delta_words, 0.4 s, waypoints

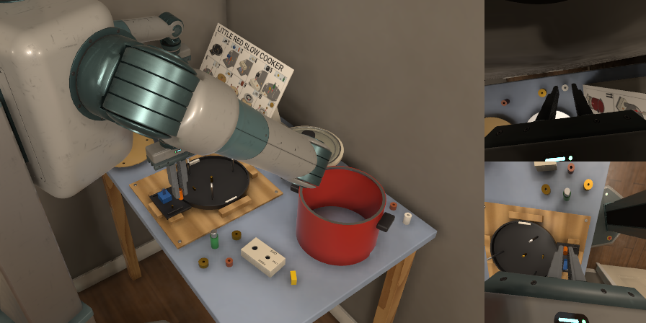R -183 866 921, 0 100 -1, -83 0 -56, 12. L -268 898 1491, -8 99 11, 82 0 58, 33. Base. Camera 961, -1 64 77, 100 2 0

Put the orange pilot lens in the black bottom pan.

R left 29 down 30 away 9 cw 10 close 11 L right 0 B500500500
